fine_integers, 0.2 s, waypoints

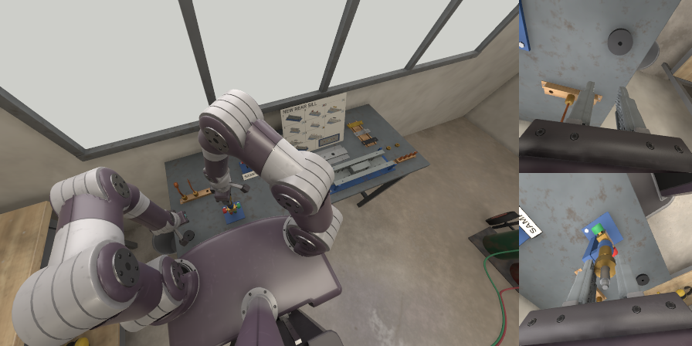R 320 1 1025, 0 0 -100, -93 37 0, 31. L 324 226 935, 29 3 -96, -13 99 0, 34. Base. Camera 5 -22 1726, 47 -18 -86, -36 -93 0
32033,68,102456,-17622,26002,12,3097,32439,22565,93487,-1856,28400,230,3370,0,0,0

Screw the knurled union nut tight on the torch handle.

32013,-39,102523,-4940,31028,-3,2113,32410,22489,93514,-1852,28402,248,3370,-2,-3,-1
